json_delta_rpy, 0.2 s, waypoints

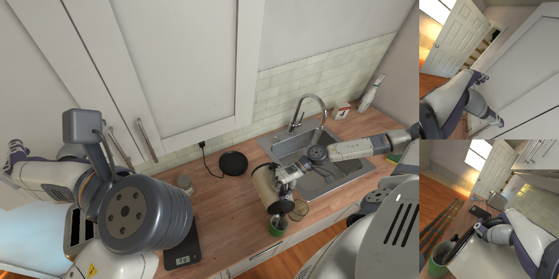R 345 -227 239, 3 40 -92, 42 83 38, 0, tips 54 59 103, 20 41 65, 5 40 64, -10 37 58, -23 36 55. L 512 258 814, 95 -27 -16, -28 -96 -3, 96, tips 15 12 123, 21 -106 124, 4 -106 125, -13 -107 122, -28 -104 102. Base. Camera 186 207 1022, 55 -40 -73, -64 -76 -7

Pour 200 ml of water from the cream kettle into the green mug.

{"right": {"position": {"x": -2.6, "y": 0.7, "z": 4.2}, "rotation": {"roll": -1.8, "pitch": -2.7, "yaw": 0.0}, "thumb": {"thumb_x": -27.9, "thumb_y": 23.5, "thumb_z": -14.9}, "index": {"index_x": 1.0, "index_y": 4.0, "index_z": -13.0}, "middle": {"middle_x": 0.2, "middle_y": 5.2, "middle_z": -1.1}, "ring": {"ring_x": -1.6, "ring_y": 8.1, "ring_z": -2.8}, "little": {"little_x": 0.2, "little_y": 5.6, "little_z": -6.8}}, "left": {"position": {"x": -1.5, "y": 1.0, "z": 0.3}, "rotation": {"roll": 0.0, "pitch": -0.1, "yaw": 0.0}}, "base": {"forward": 0.0, "left": 0.1, "turn_left": 0.0}}
